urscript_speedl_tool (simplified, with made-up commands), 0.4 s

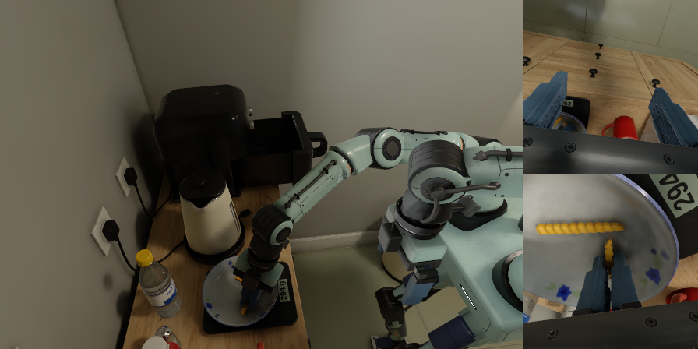R -72 694 371, -29 93 -21, 87 16 -46, 9. L 209 495 311, 0 100 0, 9 0 -100, 94. Camera 739, -4 64 76, 100 6 0

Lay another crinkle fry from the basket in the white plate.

right: speedl(in_tool([0.001, 0.001, 0.003, 0.00, 0.00, 0.00]), a=5)
right: rq_move(233)
left: speedl(in_tool([0.000, 0.000, 0.000, 0.00, 0.00, 0.00]), a=5)
left: rq_move(0)
